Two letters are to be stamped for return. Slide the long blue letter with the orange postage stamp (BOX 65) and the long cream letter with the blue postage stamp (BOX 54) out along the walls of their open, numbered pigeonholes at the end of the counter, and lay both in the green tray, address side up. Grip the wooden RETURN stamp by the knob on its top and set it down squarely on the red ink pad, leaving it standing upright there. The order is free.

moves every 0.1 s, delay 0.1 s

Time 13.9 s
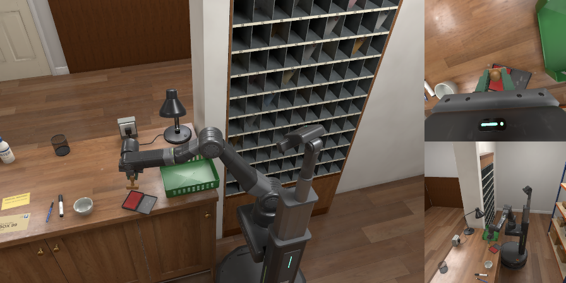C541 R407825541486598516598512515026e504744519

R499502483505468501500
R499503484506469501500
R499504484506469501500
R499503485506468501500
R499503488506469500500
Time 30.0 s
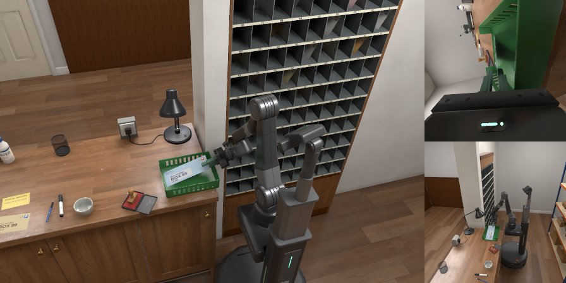C541 R491832571409533475532595509012e559725553

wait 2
R500502499501500496503
R499504499502500492512
R498505498504500486500
R498506498505500480520
R499506499506500477500
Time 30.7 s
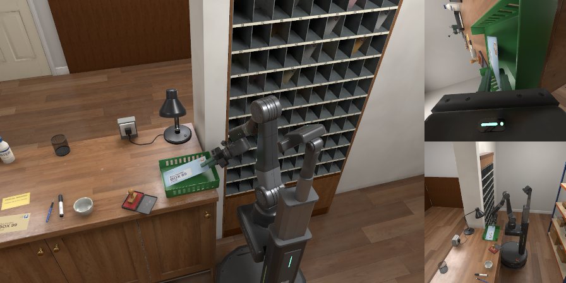C541 R491834570417551477550586513032e561722542

R500506500507500477506
R502505501507500477500
R506501502506501478500
R513487504505501484500
R521473506503501491500
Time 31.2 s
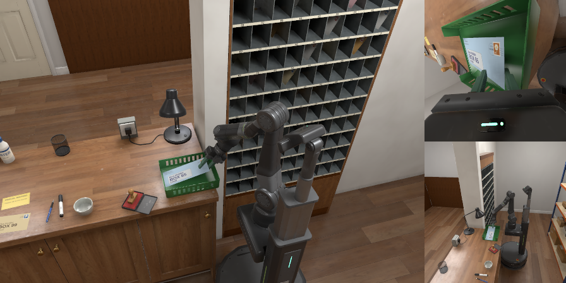C541 R493834571443581484578559521038e567720528

R527465509502501497500
R529463513503501502497
R535461521507503506497
R543460527510504508500
R547461532511505508497
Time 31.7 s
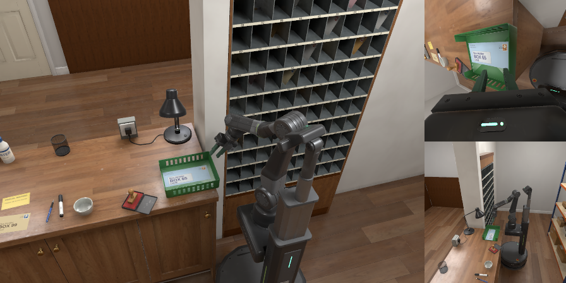C541 R511814580439579495576560524035e582720510

R548463535512506508495
R549464537513507507500
R549465538513507507496
R550464538514508507500
R551463537515509507497
